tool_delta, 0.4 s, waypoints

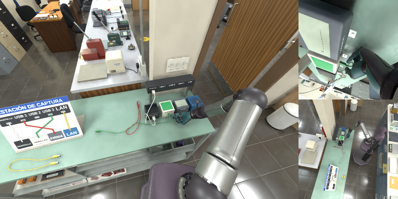R 178 782 487, -99 6 15, 5 100 -2, 5, tips 11 35 122, 15 65 125, 7 45 62, -10 43 55, -22 42 51. Base. Camera 1685, 0 77 64, 100 0 0

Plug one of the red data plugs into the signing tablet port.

R487495479500501500503t502496502i500499500m500499506r500497506l500498505 B500501500
